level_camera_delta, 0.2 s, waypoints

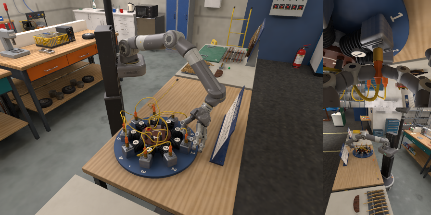R 125 687 749, -56 73 -38, 53 -3 -85, 8, tips 0 -15 156, 30 95 176, 0 16 161, -30 95 176. Base. Camera 1644, 0 56 83, 100 0 0

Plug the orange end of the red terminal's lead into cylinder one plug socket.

R500500500500500500492t500513491i500509495m500473480r500509496
